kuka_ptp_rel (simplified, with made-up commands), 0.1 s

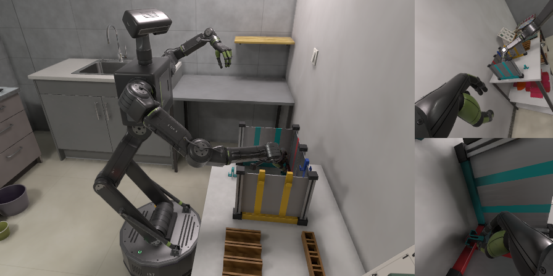R joints 55 20 -53 51 91 -50 -108, 659 -93 57, 60 11 -79, -19 98 0, 1, tips 15 34 124, 16 55 125, 7 43 71, -10 40 63, -21 39 57. L joints 121 104 -91 103 131 -79 -44, 342 426 387, 22 -26 -94, -60 72 -35, 44, tips 15 -17 124, 23 -76 125, 6 -76 125, -10 -40 66, -21 -39 60. Torso joints 442. Base. Camera 427 -1115 793, -10 86 -50, 99 12 0

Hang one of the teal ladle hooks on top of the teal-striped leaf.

R: PTP_REL {A1 1.35, A2 1.77, A3 -1.18, A4 4.55, A5 -2.81, A6 0.36, A7 7.19}
R: GRIP(0.0)
R: SET_middle({middle_x 0.0, middle_y 0.0, middle_z -1.0})
R: SET_ring({ring_x 0.0, ring_y -0.1, ring_z -0.9})
L: GRIP(44.8)
